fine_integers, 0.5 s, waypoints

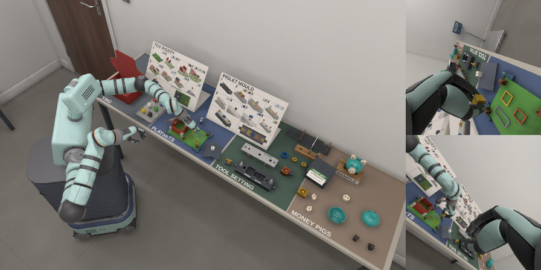R 401 -204 332, 42 5 -91, 77 51 38, 13, tips 12 26 105, 18 52 105, 3 53 105. L 676 -16 109, 31 21 -93, -64 76 -4, 13, tips 13 -26 104, 17 -52 105, 3 -51 106. Base. Camera 522 -1036 1420, 12 59 -80, 99 -17 2
40062,-20405,33192,13607,24097,3585,1347,1248,2638,10457,1821,5237,10517,300,5252,10534,67603,-1611,10925,-9581,25964,1258,1277,1264,-2629,10403,1725,-5214,10481,323,-5118,10558,0,0,0

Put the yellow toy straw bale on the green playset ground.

40076,-20373,33190,13592,24099,3577,1416,1253,2591,10464,1816,5263,10520,303,5304,10538,68391,-2687,3499,-9686,25878,1204,0,1390,-4251,9857,1720,-4314,10160,340,-4486,10312,-6,11,-3
